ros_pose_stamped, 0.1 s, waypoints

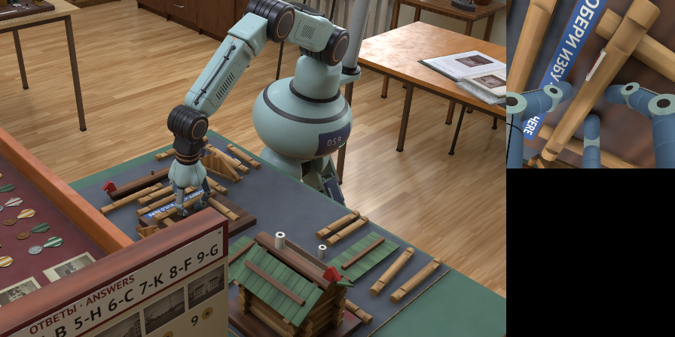R 107 -609 43, -8 1 -100, 100 4 -8, 35, tips 0 -29 146, 20 14 145, -20 13 145. Base. Camera 1205 -1325 965, -65 55 -53, 64 77 2
pose: {position: {x: 0.1066, y: -0.6091, z: 0.0426}, orientation: {x: -0.691, y: -0.721, z: 0.025, w: 0.030}}
gripper: {position: 0.0352}
thumb: {thumb_x: 0.0000, thumb_y: -0.0288, thumb_z: 0.1464}
index: {index_x: 0.0203, index_y: 0.0135, index_z: 0.1454}
middle: {middle_x: -0.0196, middle_y: 0.0130, middle_z: 0.1452}
base: {forward: 0.0000, left: 0.0000, turn_left: 0.000}

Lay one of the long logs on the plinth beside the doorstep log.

pose: {position: {x: 0.1048, y: -0.6081, z: 0.0617}, orientation: {x: -0.691, y: -0.721, z: 0.025, w: 0.030}}
gripper: {position: 0.0395}
thumb: {thumb_x: 0.0000, thumb_y: -0.0279, thumb_z: 0.1464}
index: {index_x: 0.0232, index_y: 0.0140, index_z: 0.1464}
middle: {middle_x: -0.0245, middle_y: 0.0140, middle_z: 0.1462}
base: {forward: -0.0002, left: 0.0011, turn_left: -0.001}
